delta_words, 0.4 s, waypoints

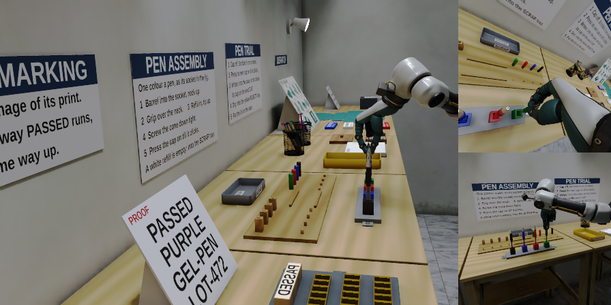R 367 265 1267, 0 100 0, -67 0 75, 0, tips 16 40 124, 23 53 124, 6 58 125, -10 43 56, -22 41 51. Base. Camera 394, -1 20 98, 100 5 0

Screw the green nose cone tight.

R away 1 cw 8t501508497i501501500m500492497r499500500l501499501 B500500500
